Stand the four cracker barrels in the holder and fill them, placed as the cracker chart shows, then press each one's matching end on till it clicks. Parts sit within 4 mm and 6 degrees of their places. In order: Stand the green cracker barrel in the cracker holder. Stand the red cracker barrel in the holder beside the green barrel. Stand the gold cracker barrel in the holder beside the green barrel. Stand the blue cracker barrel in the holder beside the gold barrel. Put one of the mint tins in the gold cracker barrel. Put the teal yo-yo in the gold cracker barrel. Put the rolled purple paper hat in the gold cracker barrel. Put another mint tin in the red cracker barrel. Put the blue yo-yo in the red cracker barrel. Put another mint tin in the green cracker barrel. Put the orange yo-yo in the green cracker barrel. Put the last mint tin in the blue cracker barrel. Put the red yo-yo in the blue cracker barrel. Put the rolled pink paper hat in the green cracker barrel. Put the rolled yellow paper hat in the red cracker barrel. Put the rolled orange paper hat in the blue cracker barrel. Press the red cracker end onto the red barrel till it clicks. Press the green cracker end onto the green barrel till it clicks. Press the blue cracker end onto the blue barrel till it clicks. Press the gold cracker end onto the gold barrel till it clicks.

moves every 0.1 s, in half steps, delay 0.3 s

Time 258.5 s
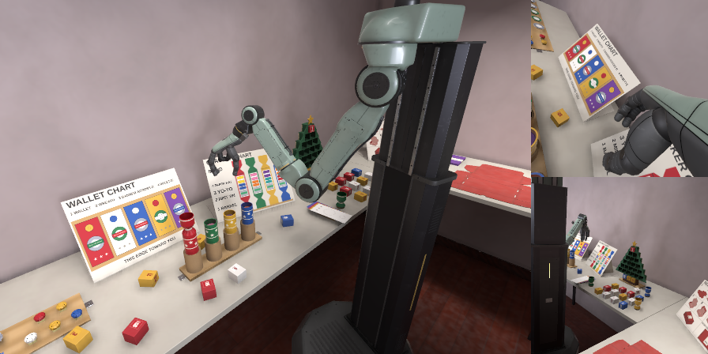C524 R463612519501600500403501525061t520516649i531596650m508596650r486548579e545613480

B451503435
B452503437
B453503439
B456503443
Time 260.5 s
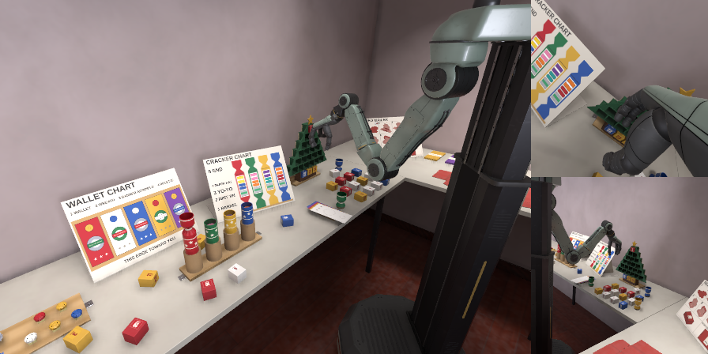C524 R567612587499600503427497568060t520516649i531596650m508596650r486548579e620614511

R540514435520470506500
R542520433513468502500
R541530431505466495500
R541540431498466490500
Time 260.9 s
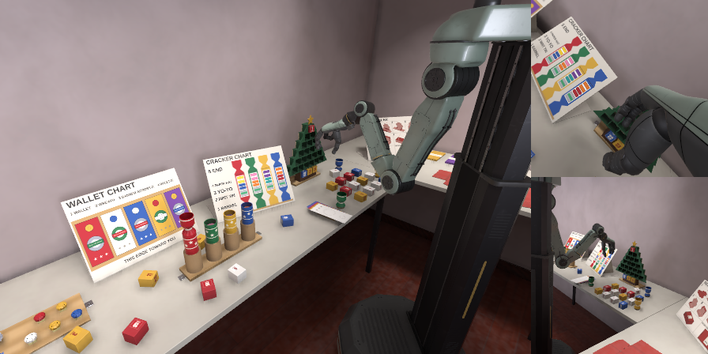C524 R575613574489598519416481550060t520516649i531596650m508596650r486548579e630621493

R540554435489468486500
R536568444482470483500
R528584456480474484500
R522594465481480485500
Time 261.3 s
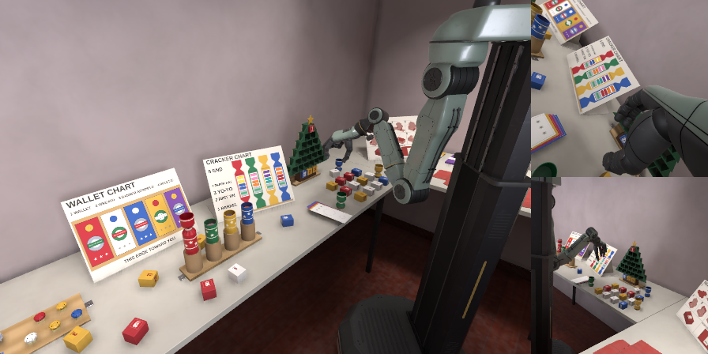C524 R584622559490598517405486527060t520516649i531596650m508596650r486548579e635624481

R513590475485486489500
R509580484491492494500
R505564493495498497500
R502548498498500498500
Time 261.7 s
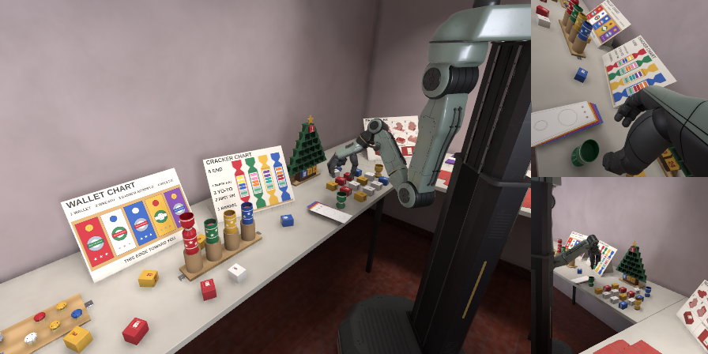C524 R589641550498600503401498513060t520516649i531596650m508596650r486548579e637624475

R500524500
R500506500
hold
hold
